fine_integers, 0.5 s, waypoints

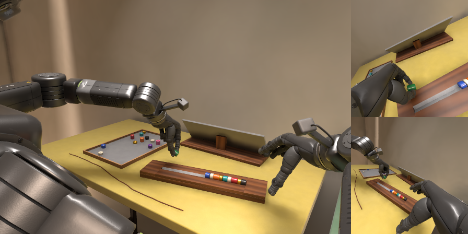R 546 -293 135, 1 58 -81, 81 47 35, 96, tips 15 -12 123, 21 106 124, 4 106 125, -13 107 122, -28 104 102. L 622 35 70, 3 -14 -99, -97 -26 1, 6, tips 15 -31 124, 15 -61 126, 6 -44 71, -10 -40 63, -21 -39 57. Base. Camera -7 -450 407, 76 59 -27, 61 -79 0
54582,-29256,13464,-12583,-24550,-7916,9600,1495,-1205,12306,2111,10567,12423,396,10634,12532,-1253,10670,12162,-2814,10436,10222,62182,3512,7022,24124,-18511,1686,583,1495,-3147,12420,1544,-6056,12563,644,-4405,7058,-973,-4022,6300,-2137,-3916,5727,0,0,0

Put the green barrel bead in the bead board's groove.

54551,-29252,13420,-12587,-24547,-7906,9600,1492,-1200,12307,2112,10562,12425,393,10631,12533,-1256,10666,12164,-2816,10434,10224,60391,-6085,4581,21205,-16272,6547,0,1512,-3537,12320,1559,-5675,12449,637,-4392,7032,-978,-4031,6322,-2115,-3915,5773,11,8,-2
